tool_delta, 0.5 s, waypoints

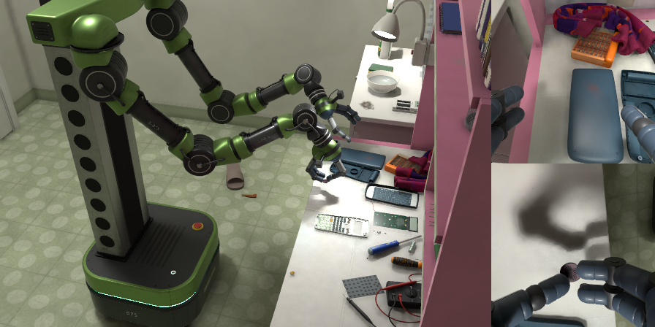R 228 1033 1326, 3 100 0, -94 3 35, 6, tips 0 -12 129, 12 12 130, -12 11 130. L 337 967 1527, 75 61 -24, -38 10 -92, 94, tips 0 56 146, 12 -55 147, -12 -55 147. Camera 1064, -2 59 81, 100 3 0

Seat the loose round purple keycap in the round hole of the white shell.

R618418493493500517499t500501500i500499499m500500499 L500500500500500500499t500500500i500500500m500500500
